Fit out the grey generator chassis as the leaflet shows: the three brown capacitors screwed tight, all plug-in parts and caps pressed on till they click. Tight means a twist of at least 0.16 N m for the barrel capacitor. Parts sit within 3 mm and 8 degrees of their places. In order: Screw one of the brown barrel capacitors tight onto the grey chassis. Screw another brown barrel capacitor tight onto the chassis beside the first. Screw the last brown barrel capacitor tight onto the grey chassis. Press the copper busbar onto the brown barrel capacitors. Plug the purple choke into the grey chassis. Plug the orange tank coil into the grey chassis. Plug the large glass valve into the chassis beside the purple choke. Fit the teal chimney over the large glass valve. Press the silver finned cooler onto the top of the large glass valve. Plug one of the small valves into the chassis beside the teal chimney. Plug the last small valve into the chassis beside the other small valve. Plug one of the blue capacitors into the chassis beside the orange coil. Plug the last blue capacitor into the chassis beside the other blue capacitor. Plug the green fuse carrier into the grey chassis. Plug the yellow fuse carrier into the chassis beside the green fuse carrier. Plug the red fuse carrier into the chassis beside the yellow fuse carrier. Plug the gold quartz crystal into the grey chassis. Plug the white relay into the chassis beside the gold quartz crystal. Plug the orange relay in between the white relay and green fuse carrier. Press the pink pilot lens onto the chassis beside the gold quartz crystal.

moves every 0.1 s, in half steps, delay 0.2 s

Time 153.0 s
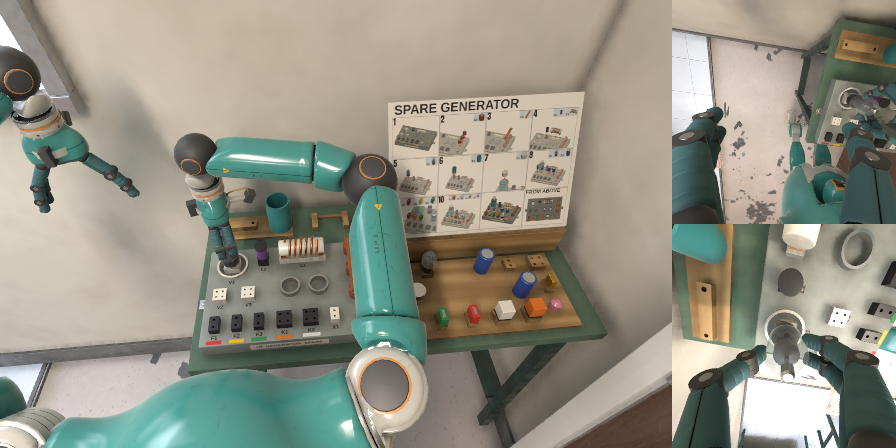C549 R438668384499600498534499406035t500475644i512526646m488528646e512617375 L386628377500600499598500519126t500575645i512426647m488426647e348598320

R500522500
R500526500
R502530502t500530487m500471490
R502526502t500532485i500474491m500473491
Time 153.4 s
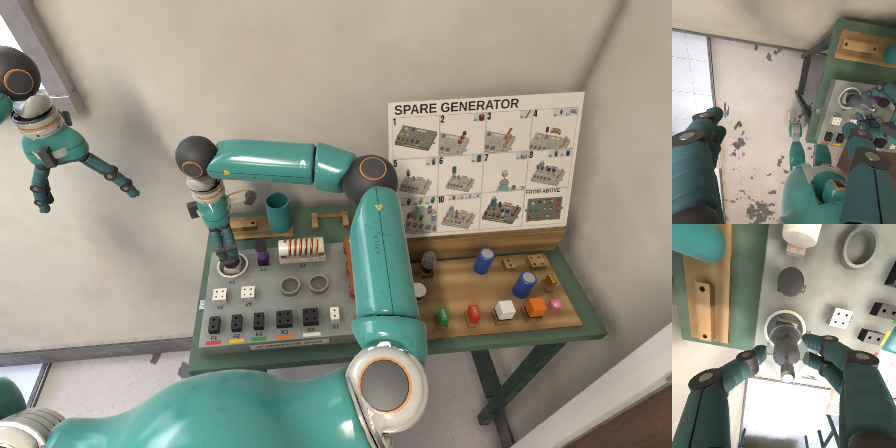C549 R438670384498600499534499406035t500475644i512526646m488528646e512618375 L386628377500600499598500519126t500575645i512426647m488426647e348598320

hold
hold
Rt500524490i500480494m500479494
R500522500t500509498i500493499m500493499
R500520500t500499500i500501500m500501500
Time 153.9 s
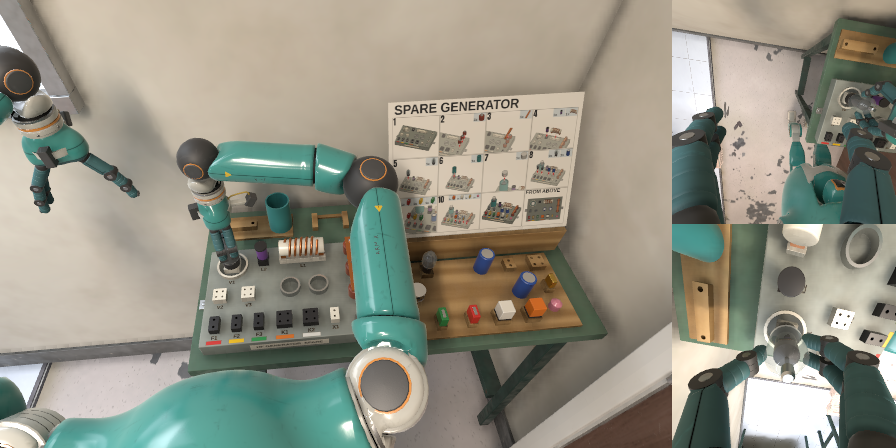C549 R438671384498600498534499406035t500475644i512527646m488528646e512618375 L386628377500600499598500519126t500575645i512426647m488426647e348598320

R500516500t500498500i500502500m500502500
R500500500t500497500i500503500m500503500
R500472500t500497500i500503500m500503500
R500448502t500486501i500512500m500512500
R506440508500498500500e500466490
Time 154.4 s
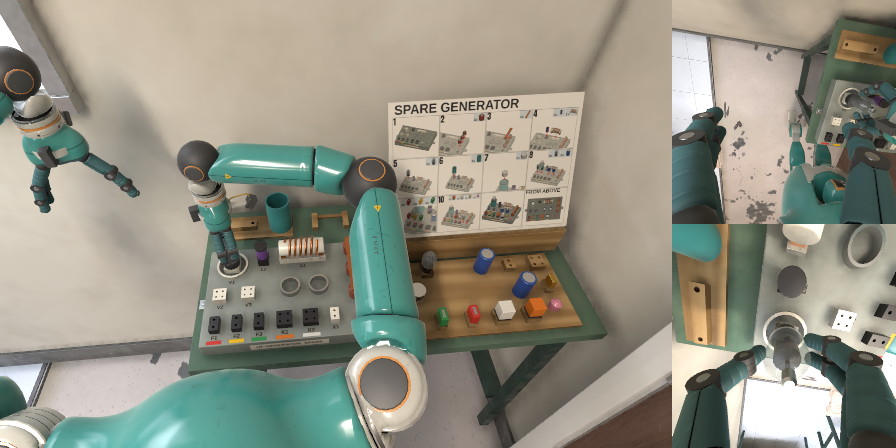C549 R438671384499600498534498406042t500472644i512530646m488531646e512618375 L386628378500600499598500519126t500575645i512426647m488426647e348598320

R520452534500492500500i500509501m500508501
R536472562500488500500t500495500
R548500582500484500500
R552520590500482500500
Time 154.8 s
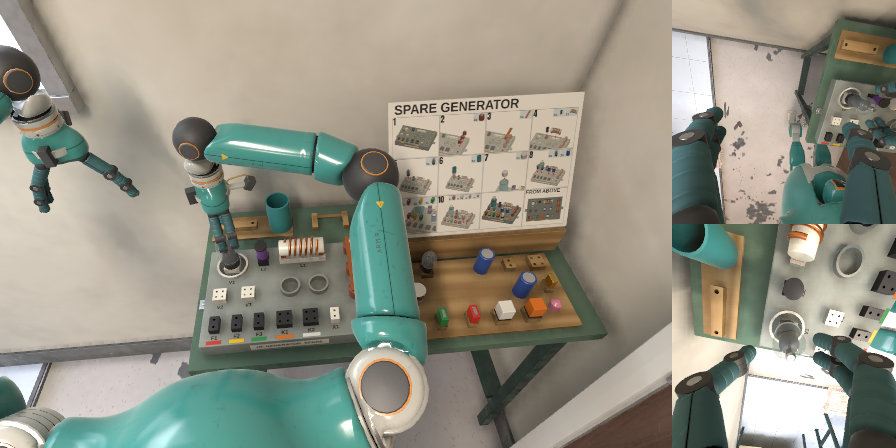C549 R440660387499600498537499407064t500459645i512540646m488541646e513613374 L386628377500600499598500519126t500575645i512426647m488426647e348598320

R550528588502484500500
R546526580502486500500
R540526568502486500500
R534524558502488500500
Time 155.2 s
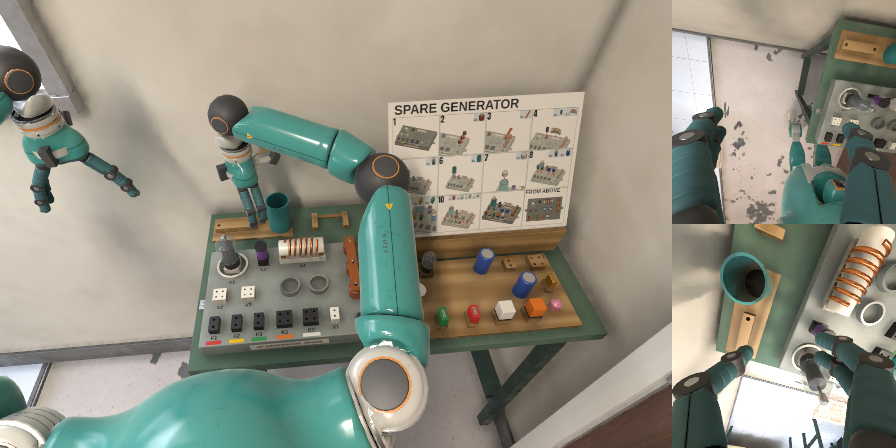C549 R452664408499600499549499413068t500457645i512542647m488542647e518618375 L386628377500600499598500519126t500575645i512426647m488426647e348598320

R528524546502492500500
R520524536502494500500
R514522526500494500500
R508518516
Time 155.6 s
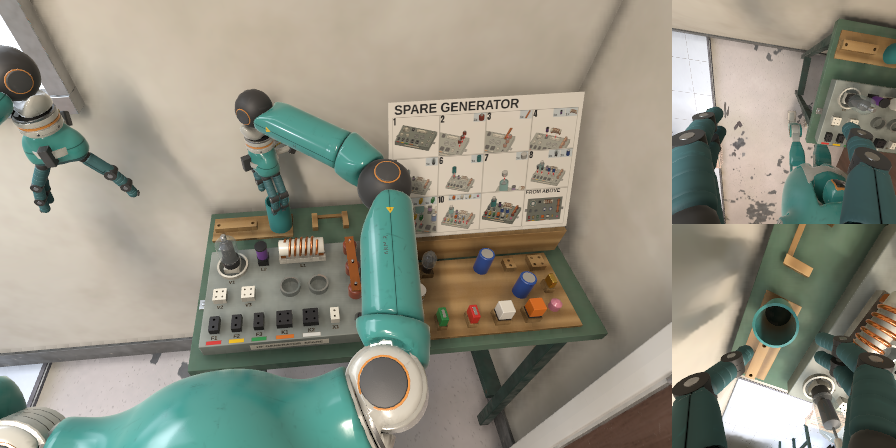C549 R459668419499600499555500417068t500457645i512542647m488542647e519621376 L386628377500600499598500519126t500575645i512426647m488426647e348598320

R504510508
hold
hold
hold
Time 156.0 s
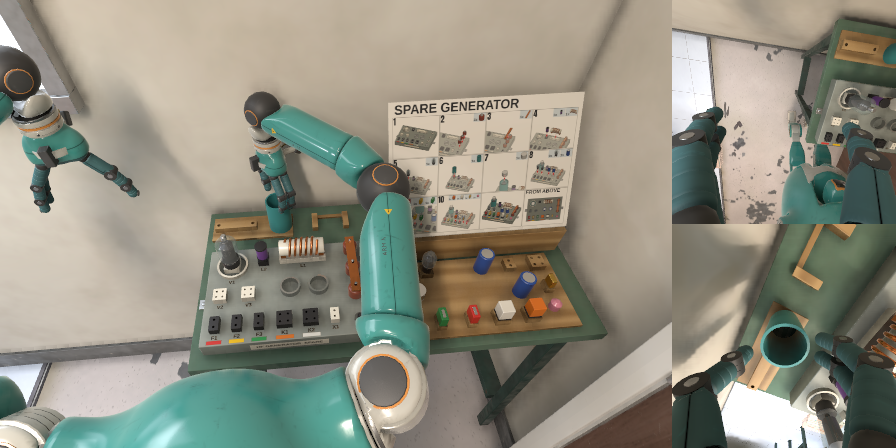C549 R461672423499600499557500418068t500457645i512542647m488542647e518623376 L386628377500600499598500519126t500575645i512426647m488426647e348598320

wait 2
R500514498502500500500
R498528498504500500500
R500528500
R500518500
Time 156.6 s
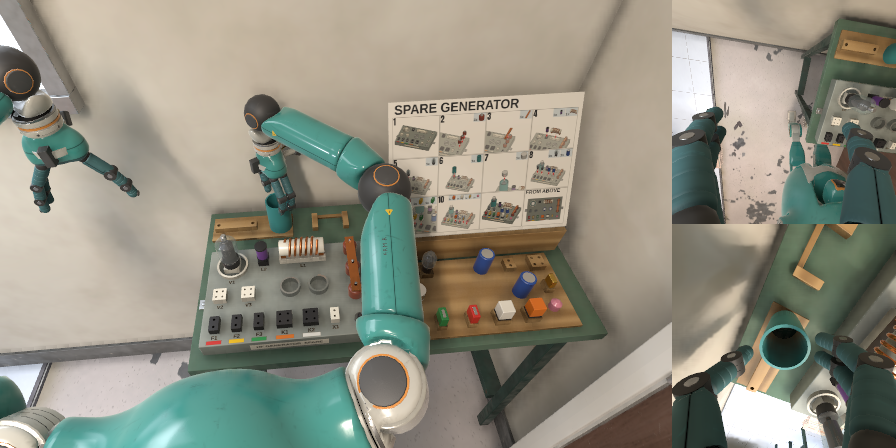C549 R461675423499600501557501418068t500457645i512542647m488542647e519624376 L386628377500600499598500519126t500575645i512426647m488426647e348598320

R500510500
hold
hold
hold
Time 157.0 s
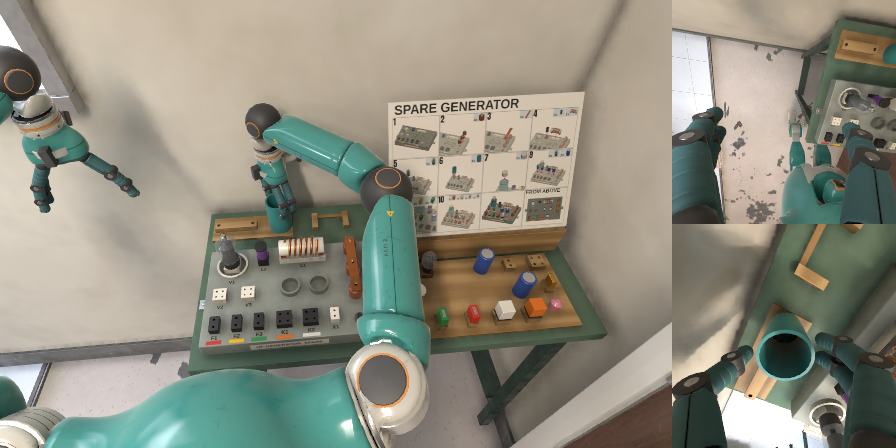C549 R461678423499600501557501418068t500457645i512542647m488542647e520626377 L386628377500600499598500519126t500575645i512426647m488426647e348598320

Rt500509501i500492500m500492500
Rt500504500i500497499m500497499
Rt500516498i500488498m500488498
Rt500505500i500495500m500495500
Rt500499500i500500501m500495500
Rt500512498i500491499m500491499
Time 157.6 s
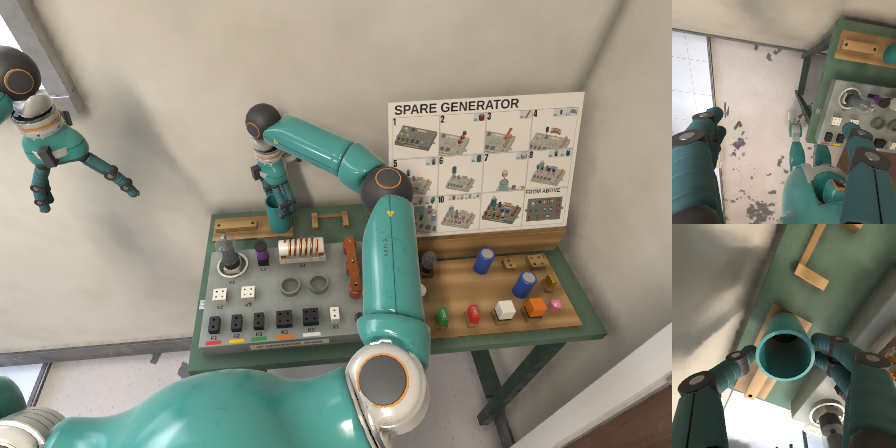C549 R461678423499600501557501418053t500465645i512536646m488535646e520626377 L386628377500600499598500519126t500575645i512426647m488426647e348598320

Rt500526492i500480496m500481496
Rt500537486i500472492m500474493
R500492498t500534487i500474493
R498478498t500532489
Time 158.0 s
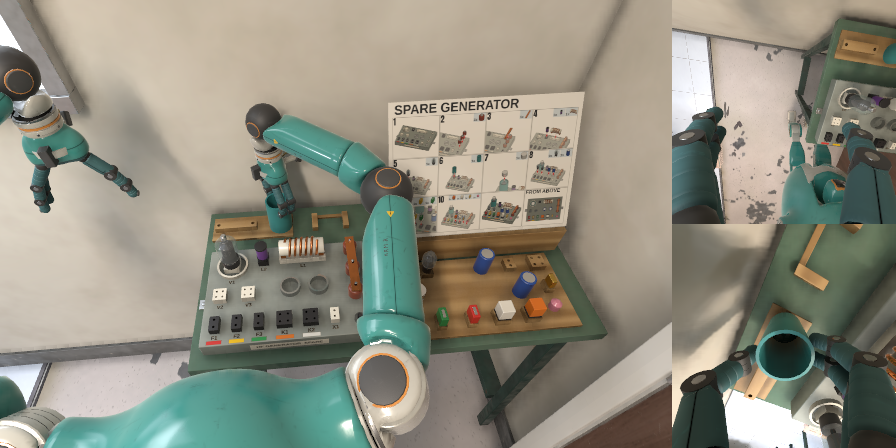C549 R461678423499600501557501418050t500467645i512535646m488534646e520626377 L386628377500600499598500519126t500575645i512426647m488426647e348598320

R494462492t500529491i500475494m500476494
R488452480t500527492i500477495m500477495
R482444466500500498500t500526492i500478495m500478495
R474438454t500525492m500479495
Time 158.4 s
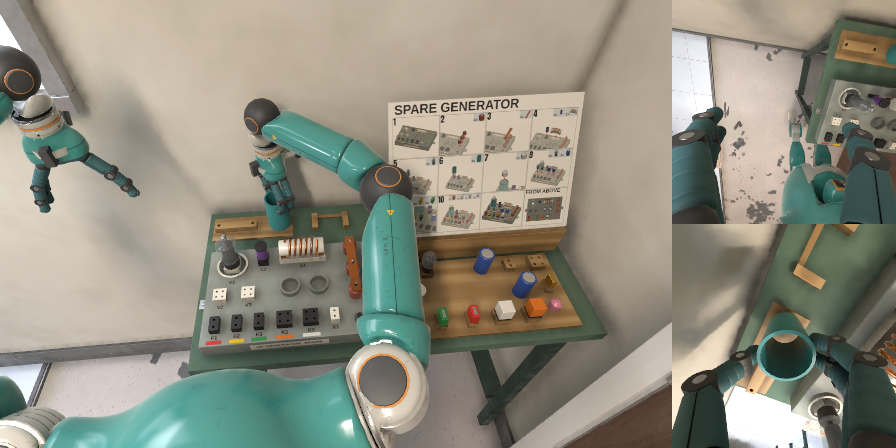C549 R460672421499600501557501418050t500467645i512535646m488534646e519622376 L386628378500600499598500519126t500575645i512426647m488426647e348598320

R468432444t500525493i500479496m500480496
R464422438t500524493
R462418436i500480495
R462420436e476442478
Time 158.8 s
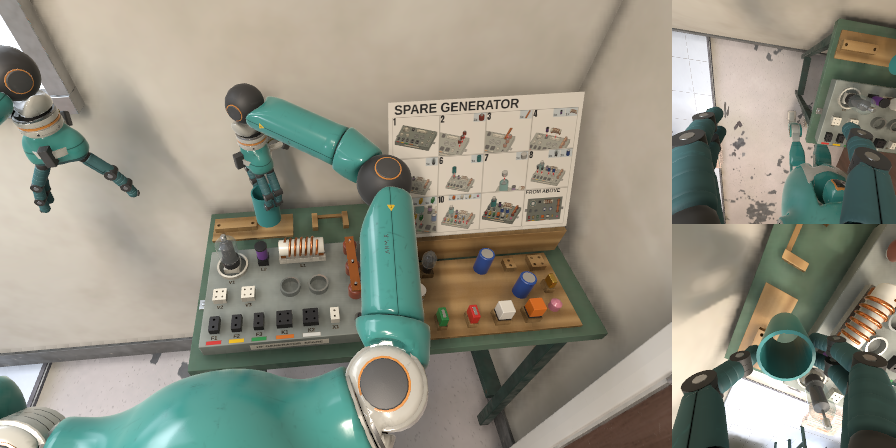C549 R454658411499600501557501418050t500467645i512535647m488534646e517614374 L386628377500600499598500519126t500575645i512426647m488426647e348598320

R466428440498500500500e476438474
R470432446e476450476
R472448450e478466482
R472472454
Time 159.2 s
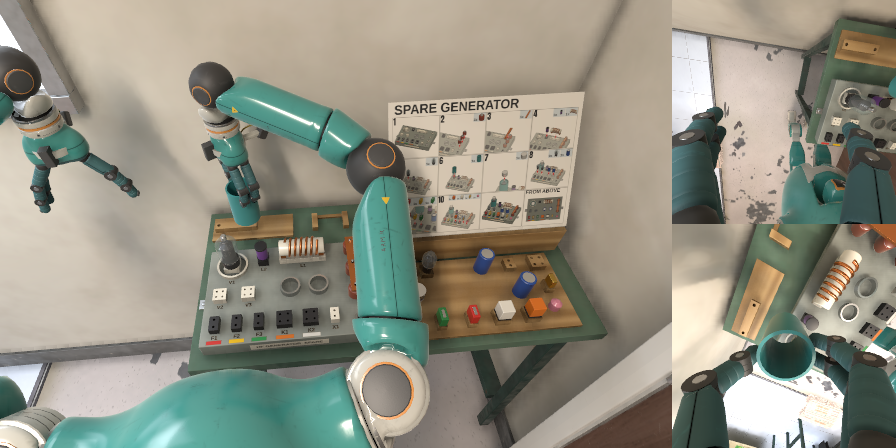C549 R446641397499600500558501418050t500467645i512535647m488534646e512602369 L386628377500600499598500519126t500575645i512426647m488426647e348598320

R476494458
R480512464
R484520472
R488518480
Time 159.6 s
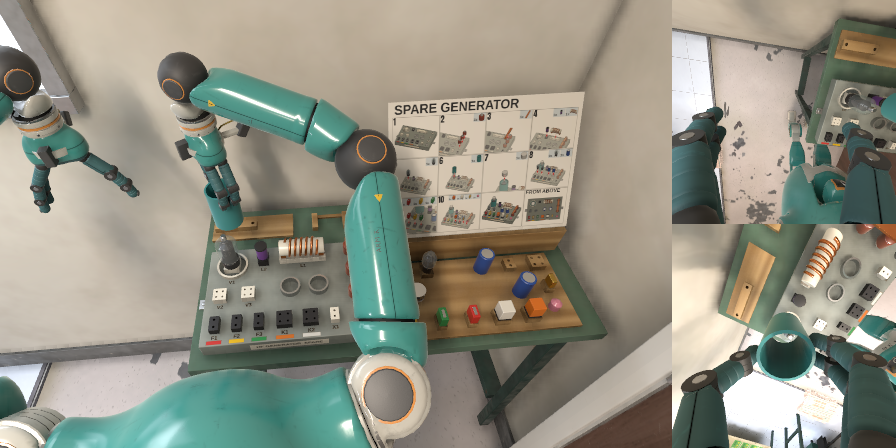C549 R441636387499600500557500418050t500467645i512535647m488534646e509600367 L386628377500600499598500519126t500575645i512426647m488426647e348598320

R492510488498500500500
hold
hold
hold
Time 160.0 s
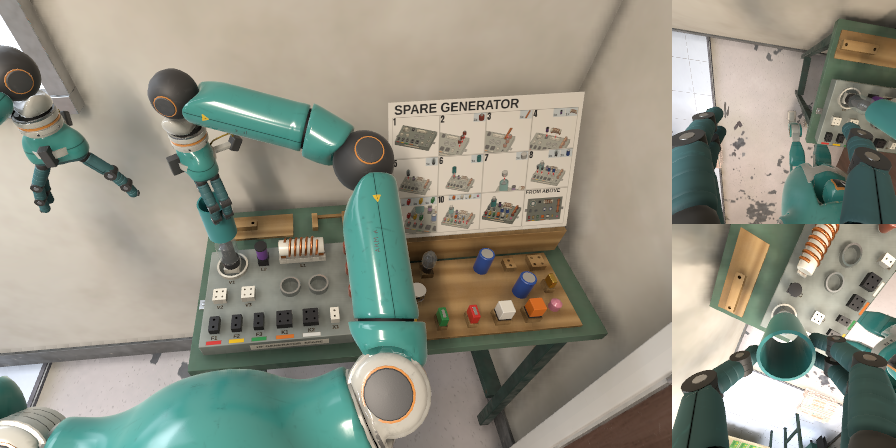C549 R438639383499600499558500418050t500467645i512535647m488534646e508600368 L386628377500600499598500519126t500575645i512426647m488426647e348598320

hold
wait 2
R500512502t500523494m500481496
R500528502
R500548502
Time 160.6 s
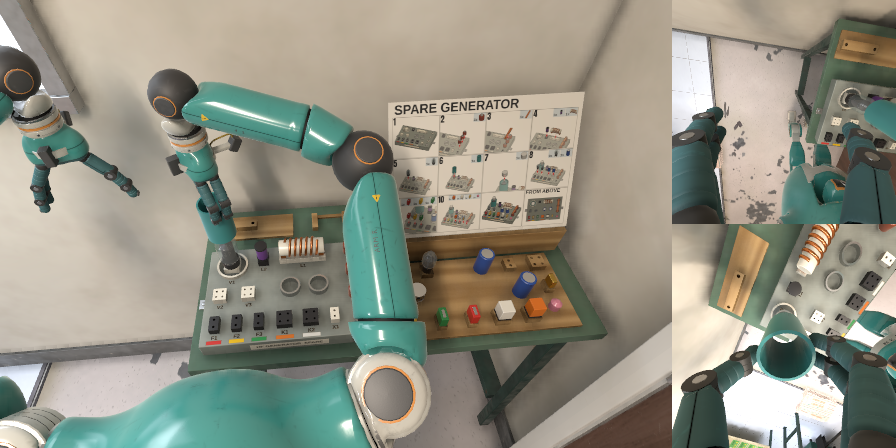C549 R438640384499600499558500418050t500467645i512535647m488534646e508601368 L386628377500600499598500519126t500575645i512426647m488426647e348598320

R498564502
R498572500
R500570498i500481496
R500562500m500482496
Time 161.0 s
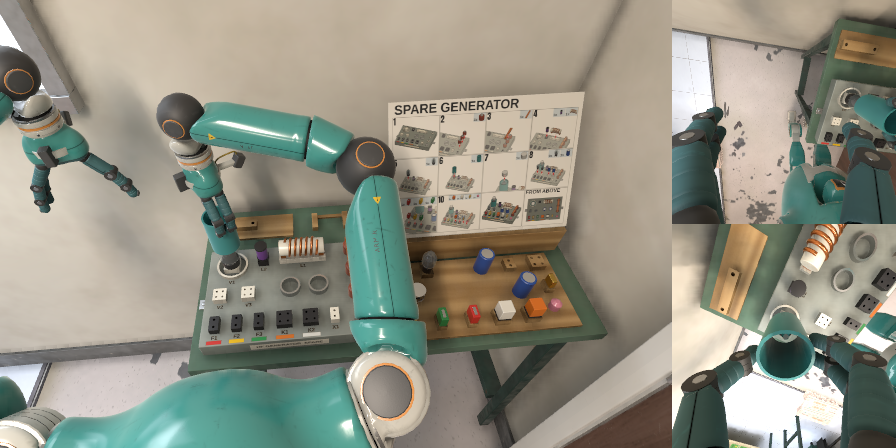C549 R438651384499600499557500418050t500467645i512534646m488534646e510605370 L386628377500600499598500519126t500575645i512426647m488426647e348598320

R500552500
R500538500
R500522500
R500510500
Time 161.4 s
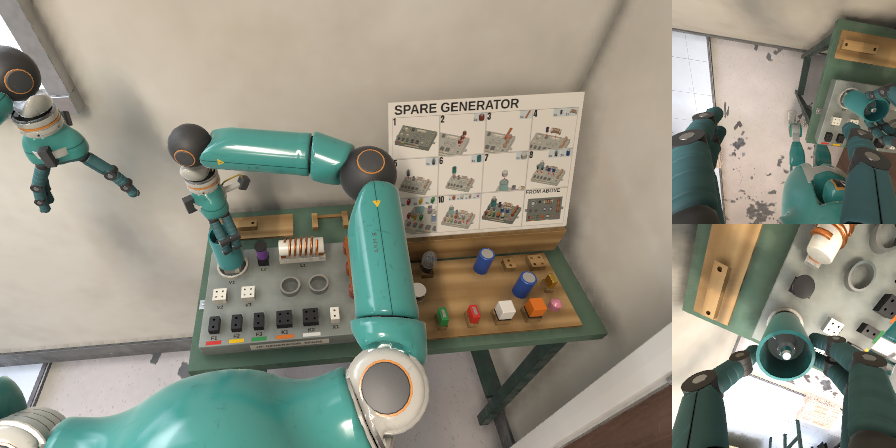C549 R438665384499600499557500418050t500467645i512534646m488534646e511613373 L386628377500600499598500519126t500575645i512426647m488426647e348598320

hold
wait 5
R500500500
R500504498500500502500
R502508498
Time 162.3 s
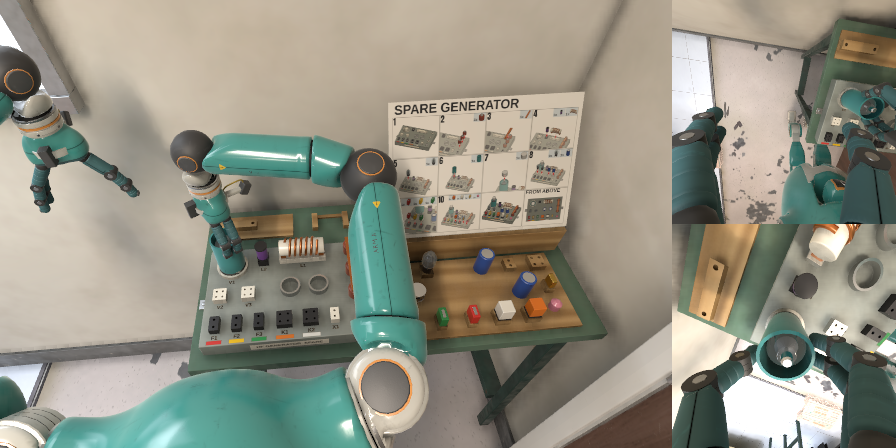C549 R438666384499600499557500418050t500467645i512534646m488534646e511613373 L386628377500600499598500519126t500575645i512426647m488426647e348598320

R502510500
R500510500
R500510500
R500510500
